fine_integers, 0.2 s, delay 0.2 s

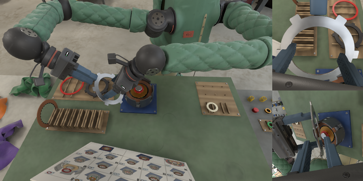R 494 -638 263, 22 67 -71, -22 -67 -71, 26. L 513 -579 212, -23 -67 -71, -88 45 -14, 80. Camera 838 -536 629, -56 10 -82, 24 97 -5
49398,-63793,26279,-23284,3793,-1556,2556,51305,-57884,21202,12268,-21426,6783,7992

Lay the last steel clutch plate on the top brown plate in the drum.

48119,-72078,27286,-24879,3994,-1269,2324,50757,-53341,17455,13107,-22874,5415,8154
